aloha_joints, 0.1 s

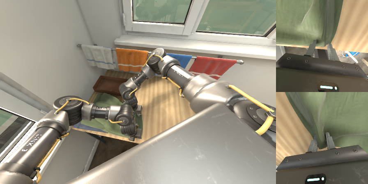R joints 81 10 -126 100 -63 -9 37, 399 -150 27, -10 -14 -99, 58 79 -17, 25. L joints 67 -12 -114 101 -66 -23 164, 254 -79 27, -10 -13 -99, -58 -79 17, 38. Torso joints 795. Base. Head -25 53. Camera 118 -32 723, 55 -26 -79, -42 -91 0
[1.164, -0.204, -1.985, 1.760, -1.146, -0.407, 2.854, 0.35, 1.414, 0.171, -2.192, 1.750, -1.095, -0.159, 0.639, 0.23, 0.795, 0.000, 0.000, 0.000, -0.436, 0.918]

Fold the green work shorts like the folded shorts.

[1.165, -0.215, -1.982, 1.759, -1.154, -0.406, 2.865, 0.51, 1.417, 0.187, -2.193, 1.775, -1.095, -0.170, 0.644, 0.59, 0.795, 0.000, 0.000, 0.000, -0.436, 0.918]
